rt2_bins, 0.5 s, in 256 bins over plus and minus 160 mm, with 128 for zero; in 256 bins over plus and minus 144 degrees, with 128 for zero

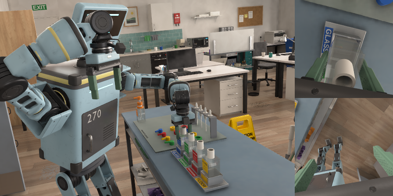R 361 -269 1335, 0 0 -100, 0 -100 0, 110. L 389 268 961, -1 0 -100, 71 71 0, 55. Base. Camera 886 -922 1515, -49 84 -25, 87 48 -9

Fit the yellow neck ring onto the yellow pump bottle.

0 128 128 128 128 128 128 0 128 128 132 128 128 128 92 128 128 128
